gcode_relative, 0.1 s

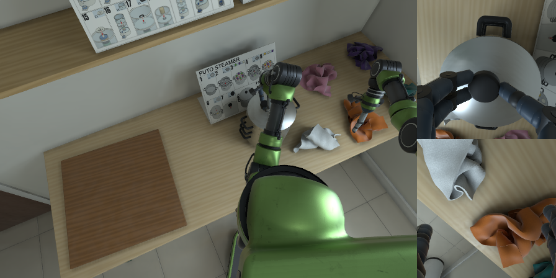R 696 -173 180, 7 1 -100, 100 0 7, 126, tips 0 -75 146, 12 74 147, -12 74 147. L 603 237 296, -6 -3 -100, 82 57 -7, 27, tips 0 21 144, 12 -23 146, -12 -23 146. Base. Camera 13 306 1131, 41 13 -90, 21 -98 -5

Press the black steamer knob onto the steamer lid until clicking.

T2 G91 G1 X6.2 Y-8.5 Z-4.4 A0.0 B0.1 C-0.6 S11.8
